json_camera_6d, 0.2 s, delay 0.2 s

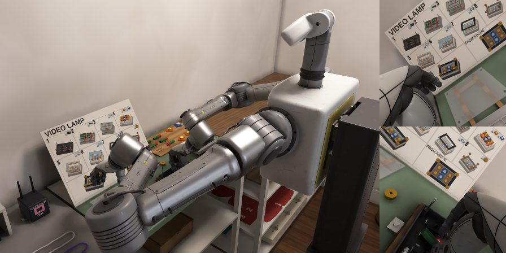R -47 185 1386, -1 89 45, -76 -29 58, 8, tips 16 33 134, 17 67 135, 7 47 80, -11 44 71. L -259 211 1148, 0 89 45, 78 29 -56, 104, tips 8 17 129, 25 -119 131, 6 -119 132, -11 -120 128. Base. Camera 830, 1 -89 -45
{"right": {"position": [-0.047, 0.185, 1.386], "rotation": [-0.646, 0.338, -0.684, -0.763, -0.294, 0.576], "gripper": 0.008, "thumb": [0.016, 0.033, 0.134], "index": [0.017, 0.067, 0.135], "middle": [0.007, 0.047, 0.080], "ring": [-0.011, 0.044, 0.071]}, "left": {"position": [-0.259, 0.211, 1.148], "rotation": [0.630, -0.345, 0.696, 0.777, 0.286, -0.561], "gripper": 0.104, "thumb": [0.008, 0.017, 0.129], "index": [0.025, -0.119, 0.131], "middle": [0.006, -0.119, 0.132], "ring": [-0.011, -0.120, 0.128]}, "base": [0.000, 0.000, 0.000]}

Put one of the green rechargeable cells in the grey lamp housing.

{"right": {"position": [-0.047, 0.182, 1.380], "rotation": [-0.646, 0.338, -0.684, -0.763, -0.294, 0.576], "gripper": 0.010, "thumb": [0.015, 0.032, 0.134], "index": [0.016, 0.069, 0.135], "middle": [0.007, 0.047, 0.080], "ring": [-0.011, 0.044, 0.071]}, "left": {"position": [-0.259, 0.211, 1.148], "rotation": [0.630, -0.345, 0.696, 0.777, 0.286, -0.561], "gripper": 0.104, "thumb": [0.008, 0.016, 0.129], "index": [0.025, -0.118, 0.131], "middle": [0.006, -0.120, 0.131], "ring": [-0.011, -0.120, 0.128]}, "base": [0.000, 0.000, 0.000]}
